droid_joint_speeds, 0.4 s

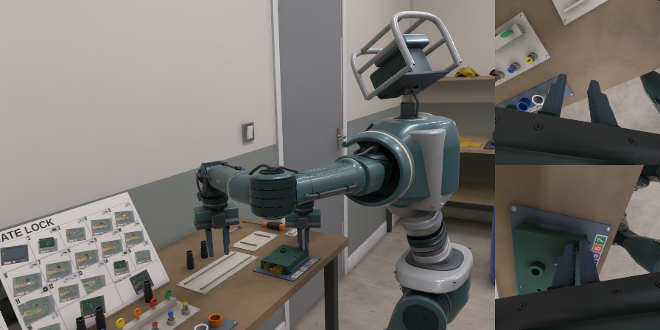R joints 57 8 -78 104 58 -102 153, 335 41 41, 1 1 -100, -90 -43 -1, 8. L joints 102 78 -104 110 92 -86 -8, 399 387 147, 1 -1 -100, -64 -77 0, 30. Torso joints 439. Base. Camera -288 1181 595, 58 -79 -21, -81 -58 -5

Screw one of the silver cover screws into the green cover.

[0.00, 0.00, 0.00, 0.00, 0.00, 0.00, 0.01, 0.84, 0.00, 0.00, 0.00, 0.00, 0.00, 0.00, 0.00, 0.72, 0.000, 0.000, 0.000, 0.000]
